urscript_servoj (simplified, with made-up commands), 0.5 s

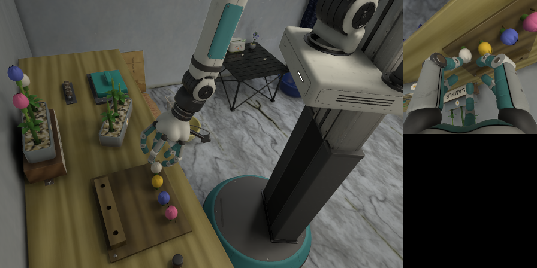R joints -25 47 121 -1 -13 -5, 531 217 104, 39 18 -91, 77 47 42, 52, tips 0 -34 147, 33 -10 147, 20 28 146, -20 28 147, -33 -11 146. Torso joints 860. Camera 480 760 718, -9 -72 -69, -99 1 12
servoj([-0.4295, 0.8205, 2.1050, -0.0143, -0.2249, -0.0933])
rq_move(170)
set_thumb([0.000, -0.034, 0.147])
set_index([0.033, -0.010, 0.147])
set_middle([0.020, 0.028, 0.146])
set_ring([-0.020, 0.028, 0.147])
set_little([-0.033, -0.011, 0.146])
set_torso([0.860])

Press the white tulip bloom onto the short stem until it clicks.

servoj([-0.4311, 0.8755, 2.0823, -0.0005, -0.2570, -0.0809])
rq_move(186)
set_thumb([0.000, -0.030, 0.147])
set_index([0.028, -0.009, 0.147])
set_middle([0.018, 0.024, 0.146])
set_ring([-0.017, 0.024, 0.147])
set_little([-0.029, -0.010, 0.146])
